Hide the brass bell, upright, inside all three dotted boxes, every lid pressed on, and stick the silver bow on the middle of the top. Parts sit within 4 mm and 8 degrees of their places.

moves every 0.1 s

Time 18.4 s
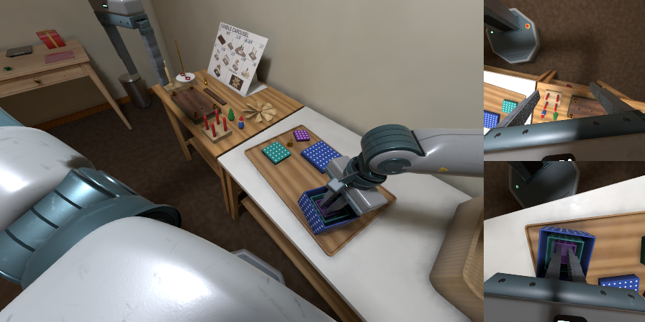C553 R562621293500600500471500596015e639533261 L428558369500600500414500551128e367505312

R500477500
R499463508
R497457519
R495465537e484479513
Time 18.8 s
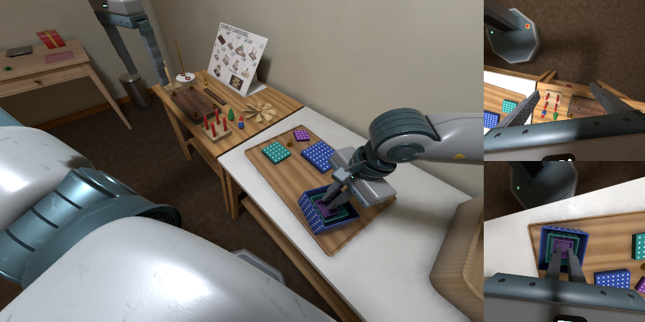C553 R562612295500600500471500596015e638527260 L428558369500600500414500551128e367505312

R492479553e478489524
R490492565e473499533
R490500570500500500503e470506537
R490503571
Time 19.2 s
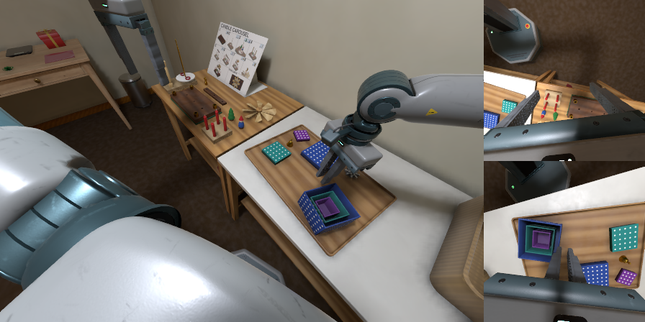C553 R559607314500600499471501596016e630525269 L428558369500600500414500551128e367505312

R490506570501500500506
R489507570
R489509571501500500504
R490509571
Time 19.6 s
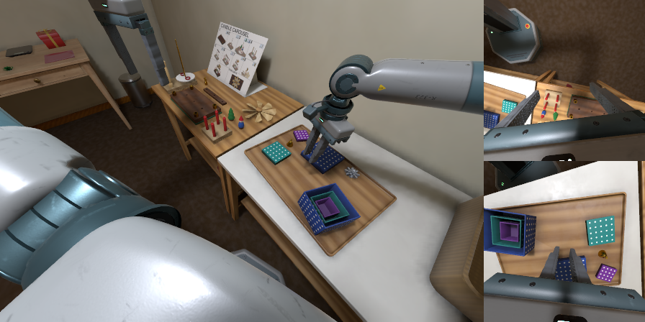C553 R556609336499600499472501596026e619529281 L428558369500600500414500551128e367505311

R490509571502500500503
R490509570
R490510567
R492513555
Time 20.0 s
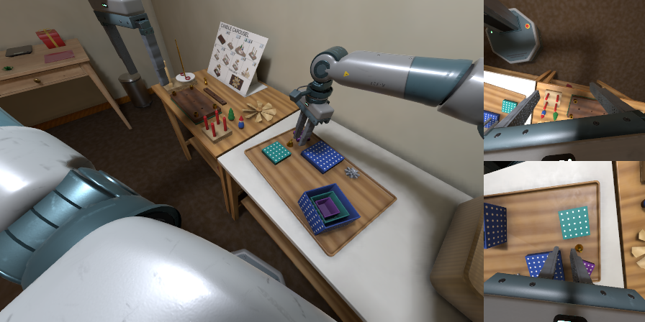C553 R553612359499600499472501596029e605535292 L428558369500600500414500551128e367505311

R494515540
R497513522
hold
hold
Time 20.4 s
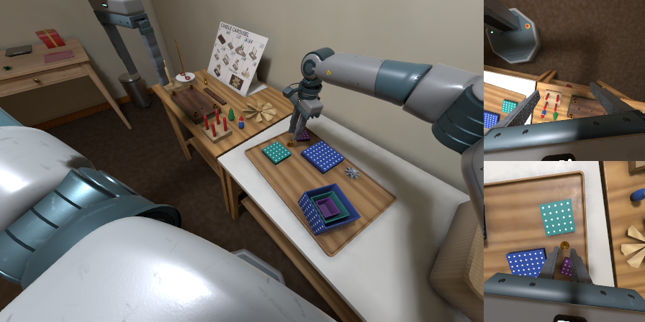C553 R551616369499600499472500596029e596539296 L429558369500600500414500551128e367505311

hold
hold
hold
R501508500500501499492
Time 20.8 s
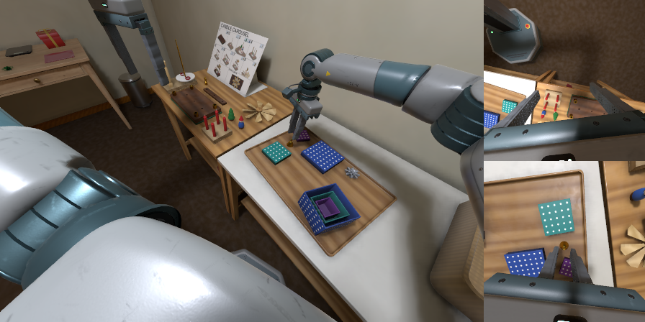C553 R551617369499600500472500596029e596540297 L429558369500600500414500551128e367505311

R501517500500501499490
R501521499
R501517499500500500500
R501510499
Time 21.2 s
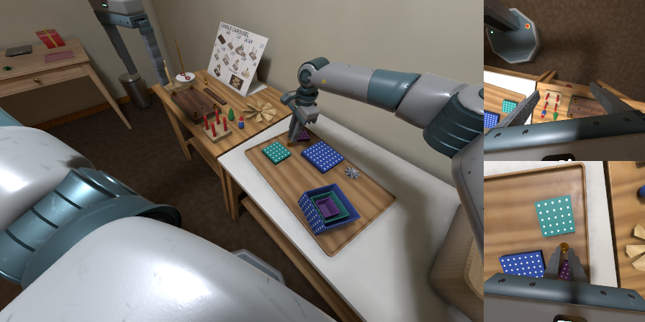C553 R551623369500600500472500596019e596543297 L429558369500600500414500551128e367505311

hold
hold
R500500498500500500481
hold
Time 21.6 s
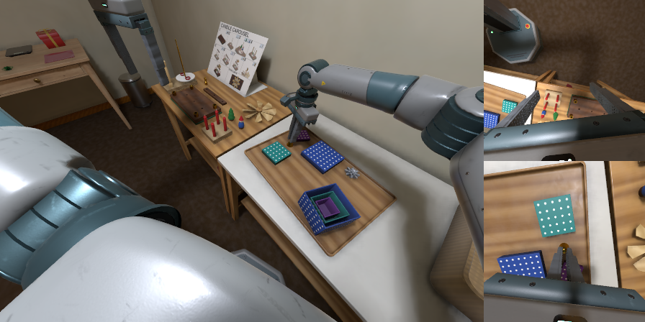C553 R551623369500600500472500596007e596544297 L429558369500600500414500551128e367505311

hold
hold
R501498498
R501489495
R502479489
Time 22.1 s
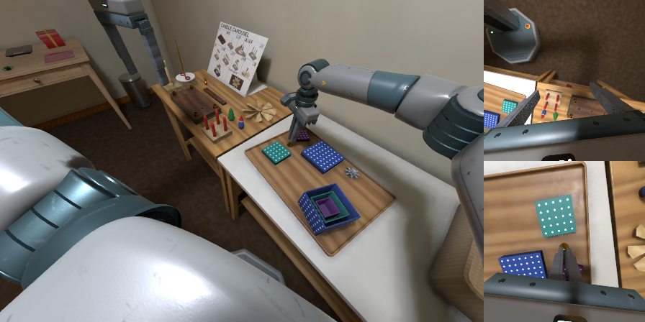C553 R551622369500600500472500596007e596543297 L429558369500600500414500551128e367505311

R504471471e522477487
R507470452e536473478
R510473437e545471470
R511476429
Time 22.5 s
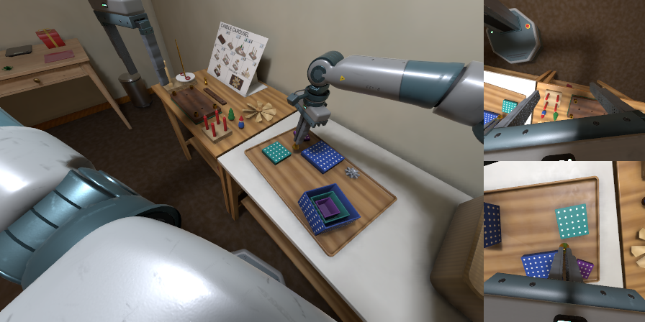C553 R553613355500600501472499596007e606535291 L429558369500600500414500551128e367505311

R511477426
R511478425
R511478425
R511478425
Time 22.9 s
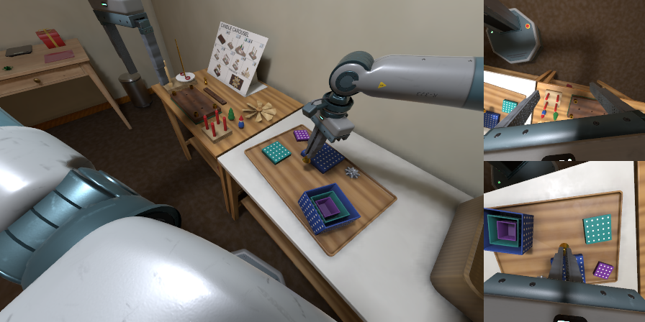C553 R557607332500600501472499596007e620527279 L428558369500600500414500551128e367505311

R511480425
R512483424e532482460
R512487424
R511491425
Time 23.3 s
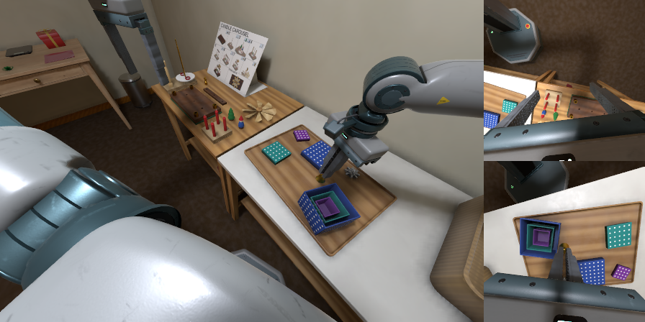C553 R560601309500600501472499596007e631521266 L428558369500600500414500551128e367505312

R509496435
R507500449
R505501468
hold
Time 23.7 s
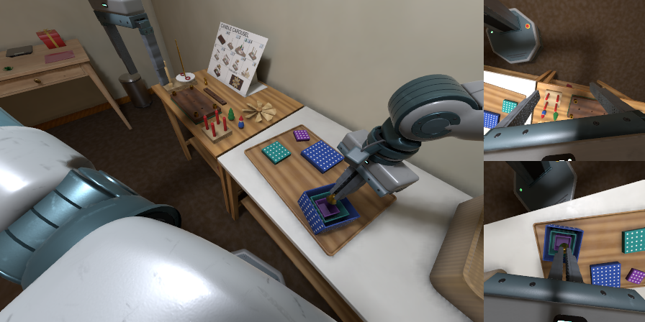C553 R562601294500600500472500596007e637520257 L428558369500600500414500551128e367505312

hold
hold
hold
R500507498
R501517498
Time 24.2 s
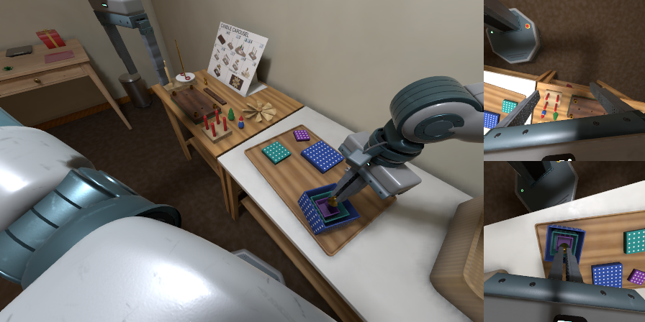C553 R563602293500600500472500596007e638520257 L428558369500600500414500551128e367505312

R501530498e501517507
R501539498
R500540498
R500536498
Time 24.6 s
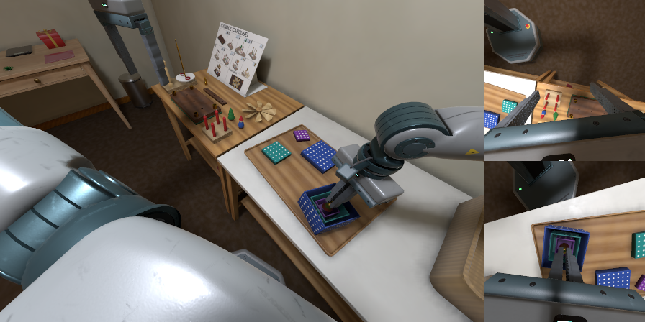C553 R563613293500600499472501596007e638527259 L428558369500600500414500551128e367505312

R500527498
R501518498
R500510499
R500505499501500500510
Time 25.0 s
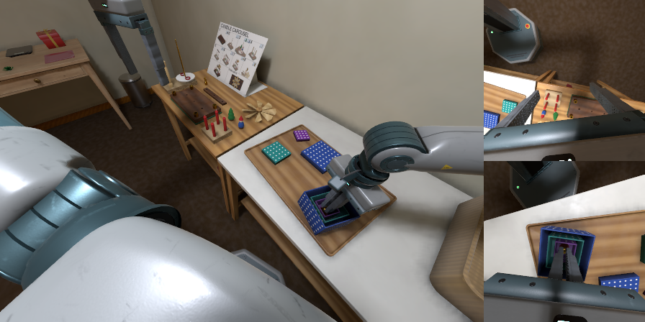C553 R563620293500600500472500596007e639532261 L428558369500600500414500551128e367505312

R500502499501500500509
hold
hold
hold
hold
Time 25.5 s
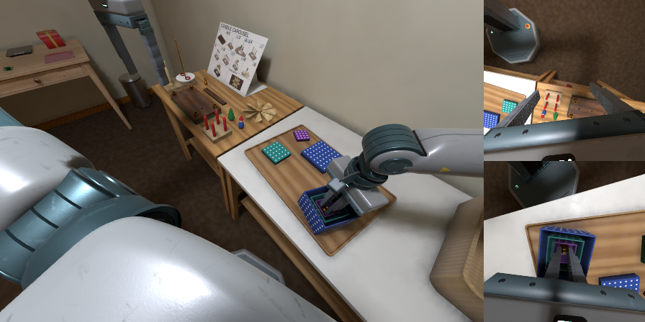C553 R563621293500600500472500596016e639533261 L428558369500600500414500551128e367505312

R500488499
R500476500
R501460506
R501453516500501501500e495470495
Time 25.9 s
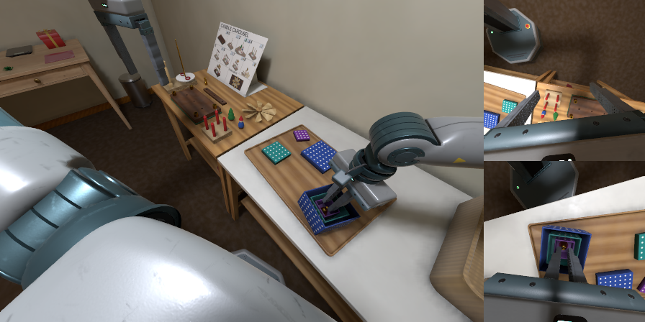C553 R563613294500600500472500596016e639529260 L428558369500600500414500551128e367505312

R502461535500502501500e492478503
R502476553501503502510e488491513
R503491566501504502500e484504523
R503498572502505502510e482509527
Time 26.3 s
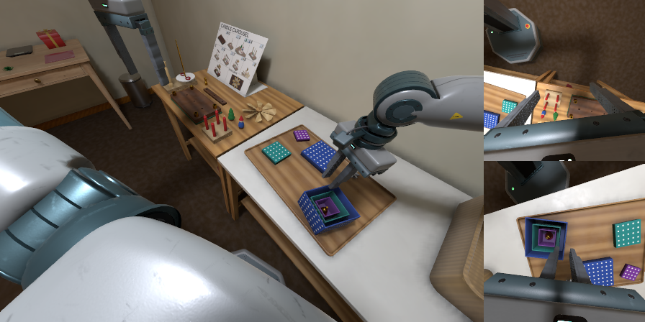C553 R563605310498600501475499597036e636524262 L428558369500600500414500551128e367505312

R503503573502505502500e480511529
R503507572503504502510
R504511572503504502500
R504514572503504502510
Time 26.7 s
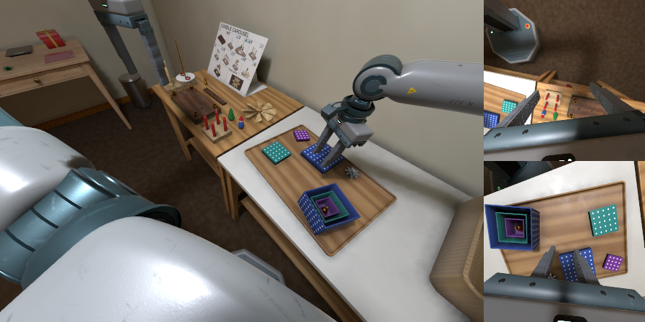C553 R564608334495600502480497598056e629528272 L428558369500600500414500551128e367505312

R504516573503505502500
R504517572503505502511
R503517572503505501500
R503517571503504501510
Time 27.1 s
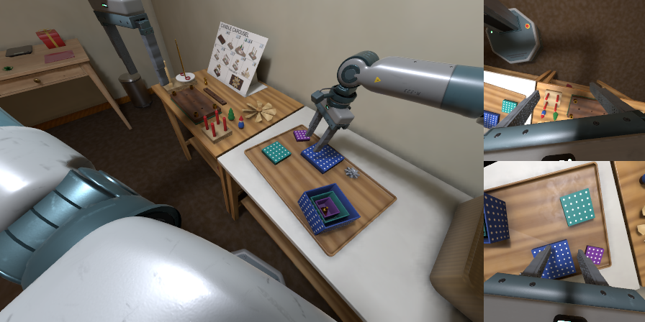C553 R565613357493600504485495599077e619535282 L428558369500600500414500551128e367505311

R503517571503504501500
R504518568503504502500
R503520555
R502520540503503501500
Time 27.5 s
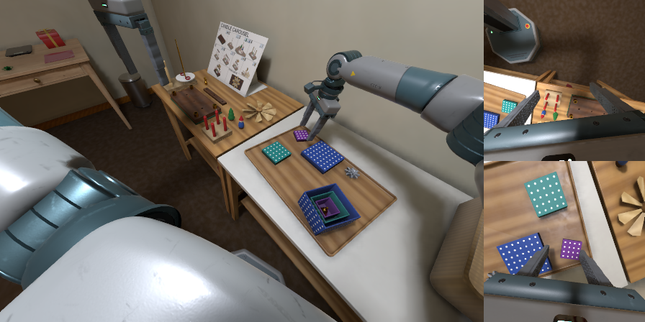C553 R566619377491599505489494599077e605543293 L428558369500600500414500551128e367505311

R501515522
R501508510
R501503503
hold
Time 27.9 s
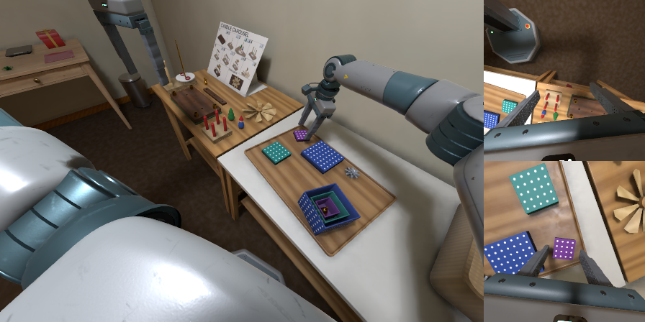C553 R566622381491599507491492599077e600547296 L429558369500600500414500551128e367505311

hold
hold
hold
R500507499500500500492
R500515499500500500491
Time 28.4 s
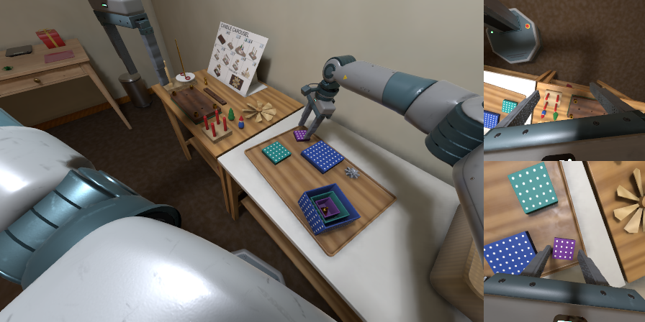C553 R566623381491599507491492599068e600547296 L429558369500600500414500551128e367505311

R500518499
R500516499
hold
hold
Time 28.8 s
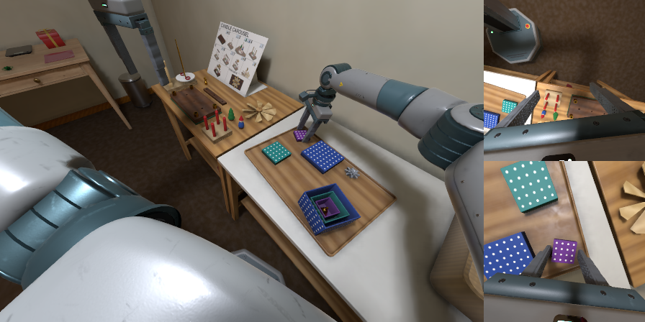C553 R566628382491599507491492599068e599550296 L428558369500600500414500551128e367505311

R500501499
R501500499500500500487
hold
hold
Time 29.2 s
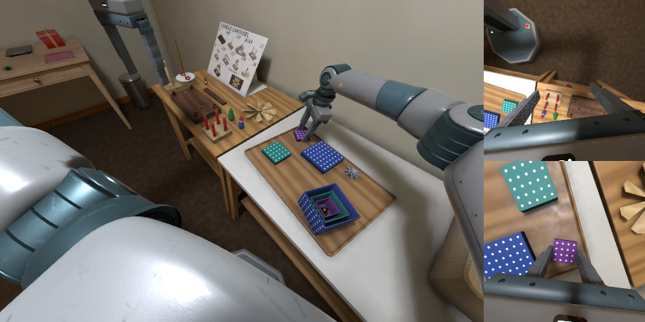C553 R566628382491599507491492599058e599551296 L429558369500600500414500551128e367505311

R500499498
R500497497
R500488495500500500496
R500478489500499499500
R499469473500498499500e521475489
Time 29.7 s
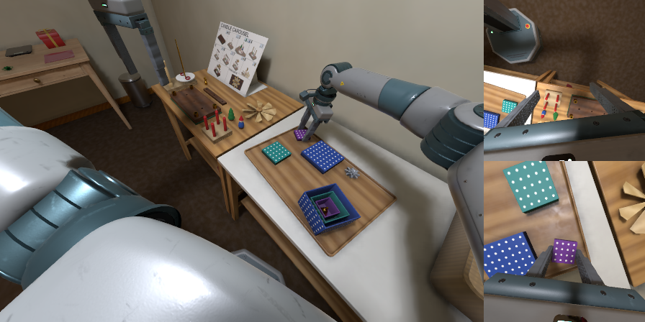C553 R566626381491599507490492599057e600549295 L428558369500600500414500551128e367505311

R497467455499497499500e534469479
R497470439499496499500
R497474429498496499500
R497478425497496498500
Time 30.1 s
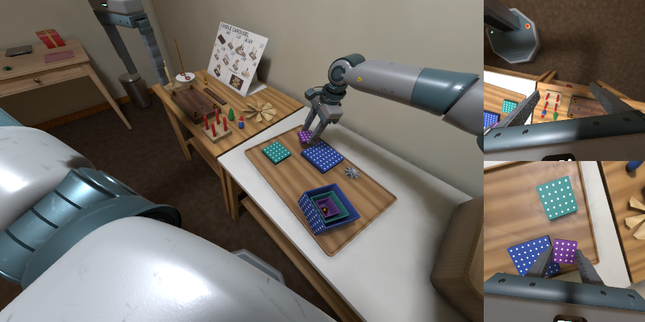C553 R565616365493600507487492599057e613539287 L429558369500600500414500551128e367505311

R496480424497496498500
R496480424497495498500
R496481424497495498500
R497481424497495498500
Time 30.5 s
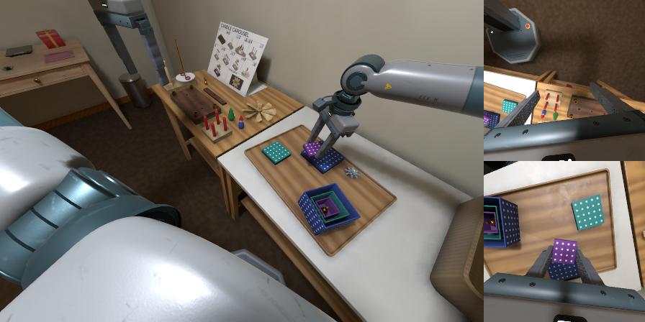C553 R564610342496600505482494598057e625531276 L428558369500600500414500551128e367505311

R496483423497496498500e523479470
R496486423497496498500
R496490422497496498500
R496494422497495498500
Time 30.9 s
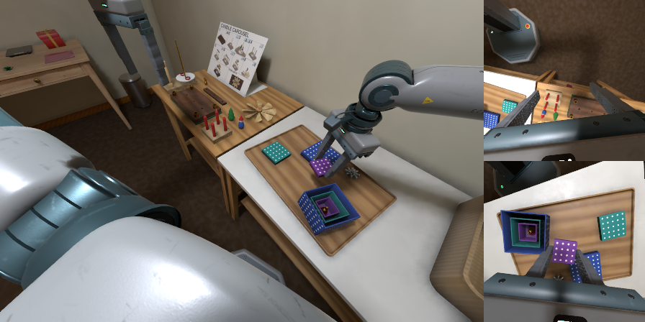C553 R563606318498600503477497597057e632525267 L428558369500600500414500551128e367505312

R497497425497495499500
R497500436497496499500e513493480
R498502450498497499500
R499502468498498499500
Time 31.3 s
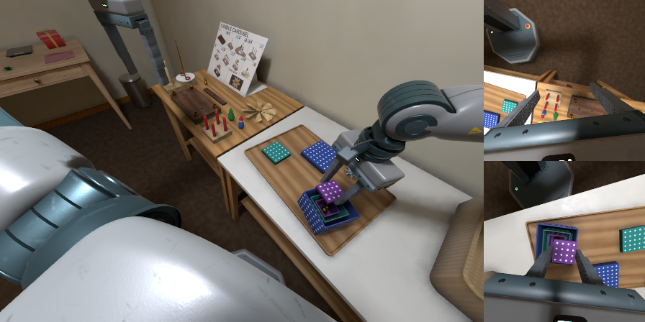C553 R562605298500600501473499596057e637522259 L428558369500600500414500551128e367505312

R499501483
hold
hold
hold
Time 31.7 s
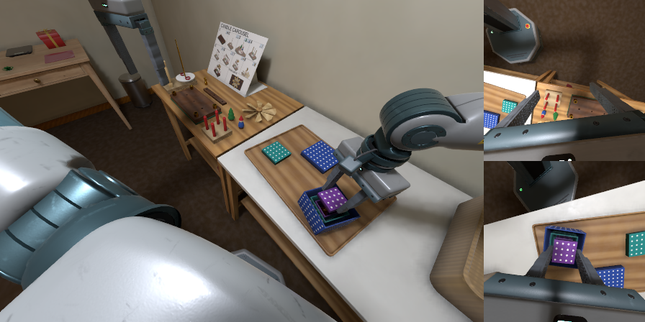C553 R562606294500600500472500596057e637522259 L428558369500600500414500551128e367505312

hold
hold
R500506498
R500512498501500501500
R500519498
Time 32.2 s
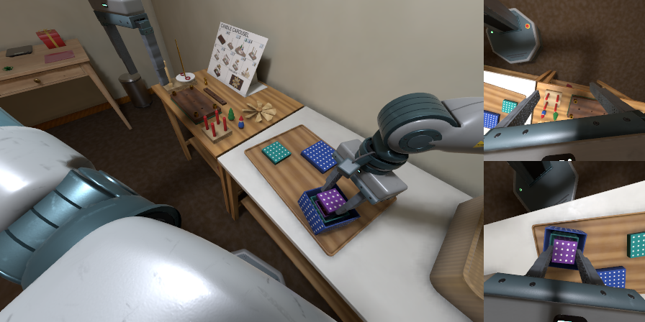C553 R562608293500600500472500596057e638523259 L428558369500600500414500551128e367505312

R500521499501500502500
R500518498
R500513498
hold
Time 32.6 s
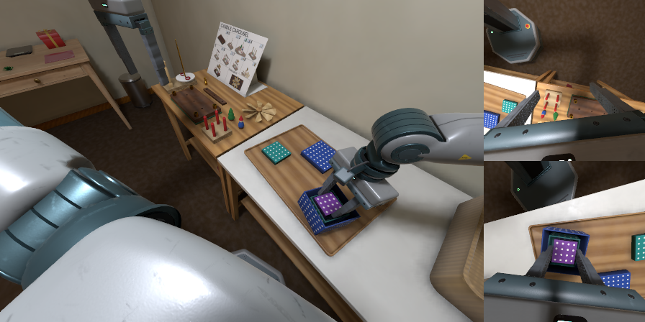C553 R562614293498600500472499596057e639528259 L428558369500600500414500551128e367505312

hold
R502500498
R504500497
R505500497
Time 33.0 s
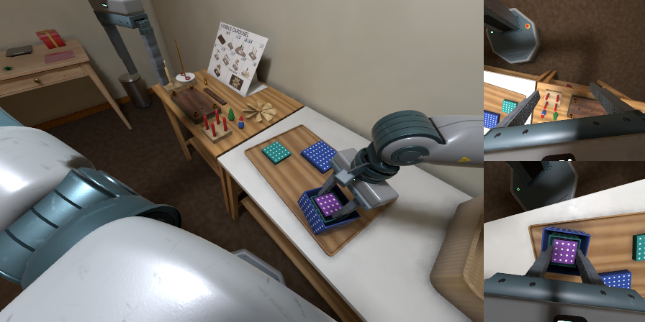C553 R562614293498600500472499596058e639529259 L428558369500600500414500551128e367505312

hold
R502499498
hold
hold
R500499499500500500510
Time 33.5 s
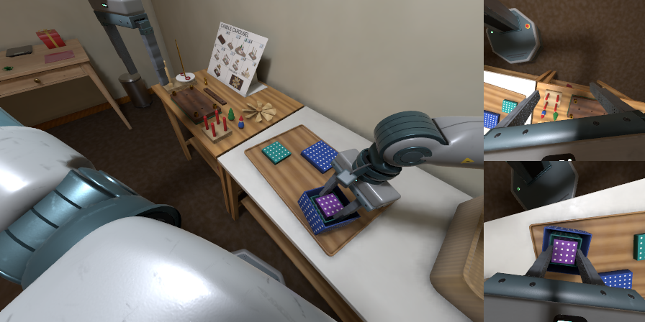C553 R563614293498600500472499596058e640529258 L428558369500600500414500551128e367505312

R500499499500500500509
hold
hold
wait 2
R501499498500500499479
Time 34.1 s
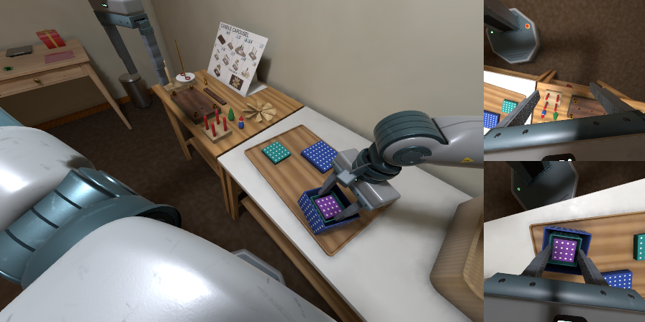C553 R563614293498600500472499596067e640529258 L428558369500600500414500551128e367505312

R501499498500500499460
R501499498500500498480
hold
R500503498
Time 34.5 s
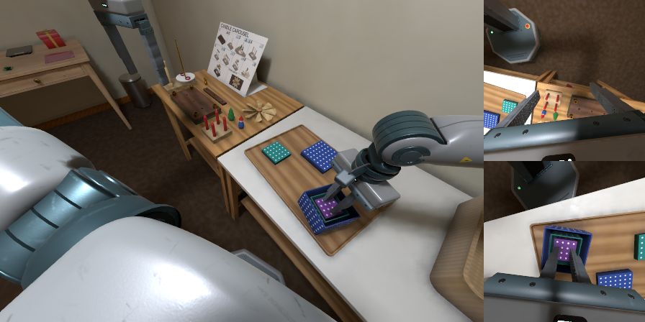C553 R563614293500600500472500596026e639528259 L428558369500600500414500551128e367505312

R500507498
R500511498
R500512499
R501510499
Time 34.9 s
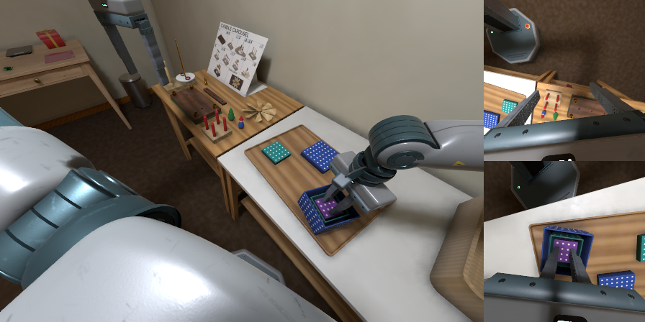C553 R563616292500600500471500596026e639530260 L428558369500600500414500551128e367505312

hold
R501508499
hold
hold
hold
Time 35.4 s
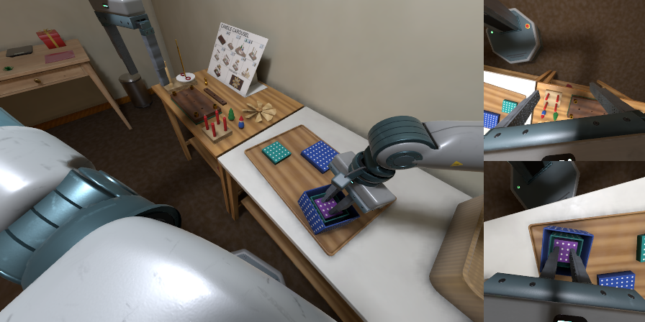C553 R563616293500600500471500596026e639530260 L429558369500600500414500551128e368505312

R501496499e498494500
R500484501e498486498
R495471511499499499500e491478505
R488462524500496499500e482474514
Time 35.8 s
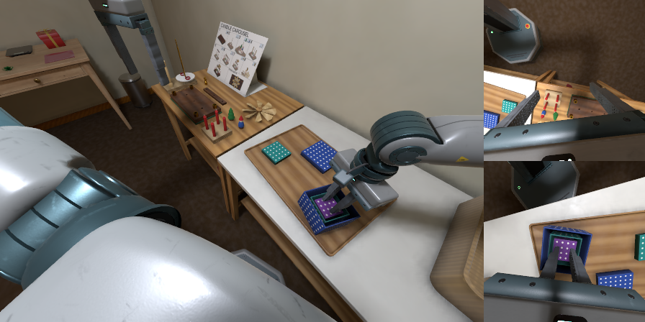C553 R562613293500600500471500596026e638527259 L428558369500600500414500551128e367505312

R480469541500494498500e470480530
R474481555500491498518e464490540
R471494565499490498500e457500548
R469500568499490498520
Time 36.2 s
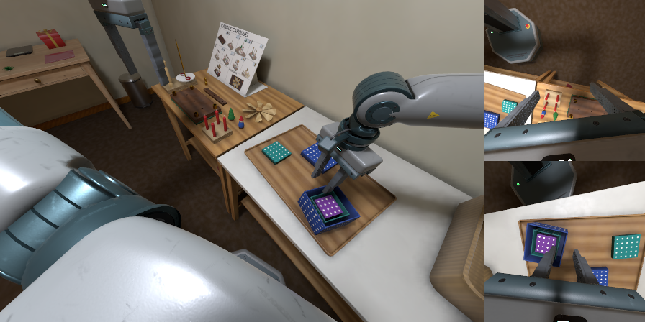C553 R556605309502600499464502593044e628522270 L428558369500600500414500551128e367505312

R469507568500490498500
R469512567501490498518
R469518566501490498500
R470522566501490498519
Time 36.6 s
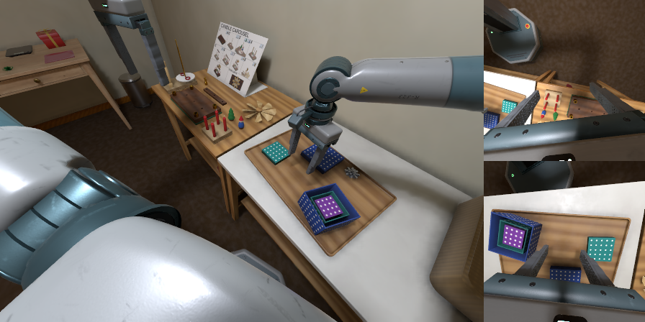C553 R546609330505600498454504589081e612527285 L428558369500600500414500551128e367505311

R471525565500490498500
R472526562500491498500
R477526551501492498500
R484525536
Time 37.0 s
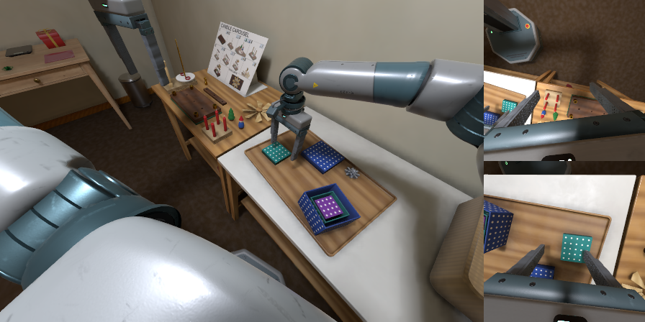C553 R536617350507600497445507583100e595535296 L429558369500600500414500551128e367505311

R491518520
R497510509502498500500
hold
hold
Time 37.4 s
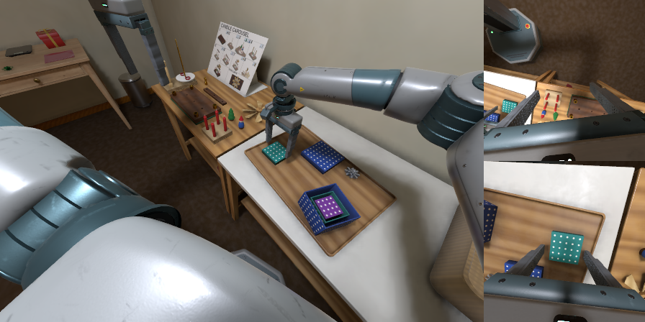C553 R534621355508600498443506582100e591539299 L429558369500600500414500551128e367505311

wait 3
R500499499
hold
hold
R500507499500501500496
R500515499
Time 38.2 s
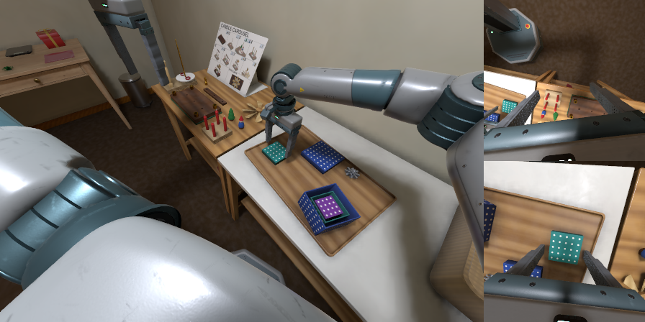C553 R534622356508600499443505582096e591539299 L429558369500600500414500551128e367505311

R500518499
R500516499
hold
hold
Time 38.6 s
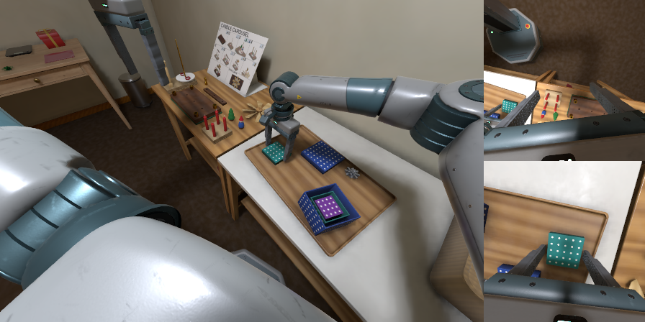C553 R534627356508600498443506582096e590542299 L429558369500600500414500551128e367505311

R500501499
hold
R500500499500500501487
hold
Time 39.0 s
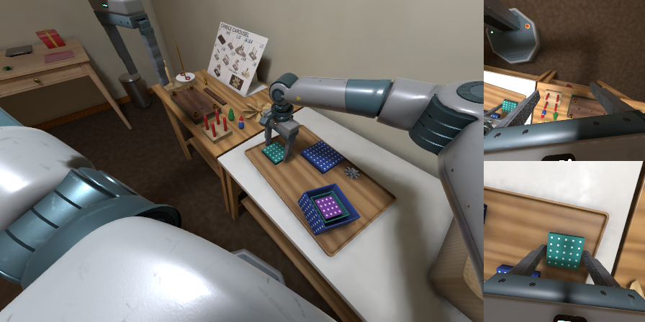C553 R534628356508600498443506582094e590543300 L429558369500600500414500551128e367505311

hold
R501499499500500500496
R501494497
R503485494
